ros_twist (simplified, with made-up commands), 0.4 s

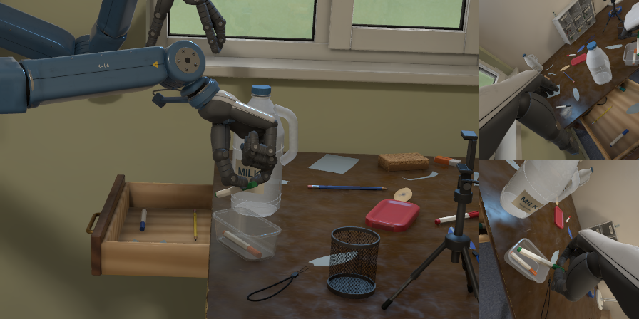R 984 -225 938, 25 -33 -91, 77 64 -2, 0, tips 24 52 154, 26 80 156, 9 64 90, -14 60 80, -31 59 73. L 748 265 1131, 0 0 -100, -100 0 0, 136, tips 21 15 175, 30 -148 177, 6 -149 178, -18 -150 173, -40 -147 146. Camera 1137 -1673 1442, -12 95 -29, 99 13 4

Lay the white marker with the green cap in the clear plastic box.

right_twist: {linear: {x: 0.027, y: -0.018, z: -0.020}, angular: {x: 0.00, y: 0.00, z: 0.00}}
right_gripper: {position: 0.000}
right_thumb: {thumb_x: 0.000, thumb_y: 0.000, thumb_z: 0.000}
right_index: {index_x: 0.000, index_y: 0.000, index_z: 0.000}
right_middle: {middle_x: 0.000, middle_y: 0.000, middle_z: 0.000}
right_ring: {ring_x: 0.000, ring_y: 0.000, ring_z: 0.000}
right_little: {little_x: 0.000, little_y: 0.000, little_z: 0.000}
left_twist: {linear: {x: 0.000, y: 0.000, z: 0.000}, angular: {x: 0.00, y: 0.00, z: 0.00}}
left_gripper: {position: 0.136}
left_thumb: {thumb_x: 0.000, thumb_y: 0.000, thumb_z: 0.000}
left_index: {index_x: 0.000, index_y: 0.000, index_z: 0.000}
left_middle: {middle_x: 0.000, middle_y: 0.000, middle_z: 0.000}
left_ring: {ring_x: 0.000, ring_y: 0.000, ring_z: 0.000}
left_little: {little_x: 0.000, little_y: 0.000, little_z: 0.000}
